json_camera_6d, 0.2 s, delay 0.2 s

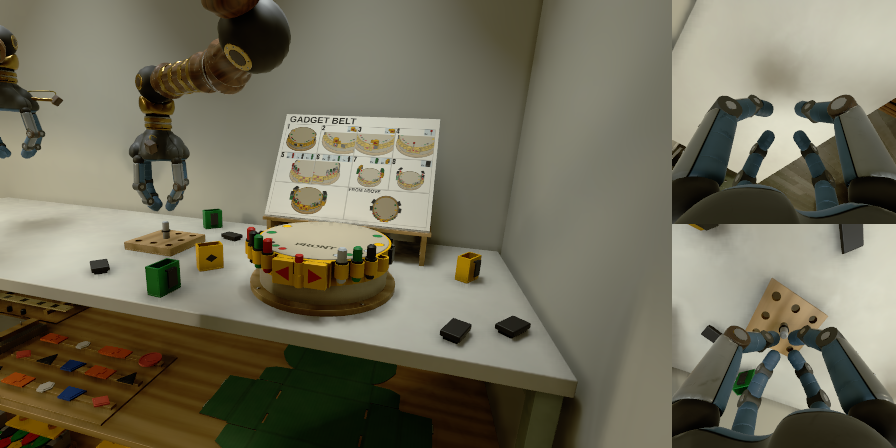R -436 -54 902, -5 97 24, -88 -16 46, 24, tips 0 -22 179, 22 0 179, 0 22 179, -22 0 179. L -892 -202 991, -4 97 24, 97 10 -21, 50, tips 0 35 179, 34 0 178, 0 -35 179, -35 0 179. Base. Camera 303, 4 -97 -25
{"right": {"position": [-0.436, -0.054, 0.902], "rotation": [-0.481, 0.189, -0.856, -0.875, -0.158, 0.457], "gripper": 0.024, "thumb": [0.000, -0.022, 0.179], "index": [0.022, 0.000, 0.179], "middle": [0.000, 0.022, 0.179], "ring": [-0.022, 0.000, 0.179]}, "left": {"position": [-0.892, -0.202, 0.991], "rotation": [0.230, -0.228, 0.946, 0.972, 0.096, -0.213], "gripper": 0.050, "thumb": [0.000, 0.035, 0.179], "index": [0.034, 0.000, 0.178], "middle": [0.000, -0.035, 0.179], "ring": [-0.035, 0.000, 0.179]}, "base": [0.000, 0.000, 0.000]}

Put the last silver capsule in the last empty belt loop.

{"right": {"position": [-0.437, -0.030, 0.910], "rotation": [-0.489, 0.197, -0.850, -0.872, -0.152, 0.466], "gripper": 0.024, "thumb": [0.000, -0.021, 0.179], "index": [0.022, 0.000, 0.179], "middle": [0.000, 0.023, 0.179], "ring": [-0.022, 0.000, 0.179]}, "left": {"position": [-0.893, -0.202, 0.991], "rotation": [0.229, -0.228, 0.946, 0.972, 0.096, -0.213], "gripper": 0.050, "thumb": [0.000, 0.035, 0.179], "index": [0.035, 0.000, 0.178], "middle": [0.000, -0.035, 0.178], "ring": [-0.035, 0.000, 0.178]}, "base": [0.000, 0.000, 0.000]}
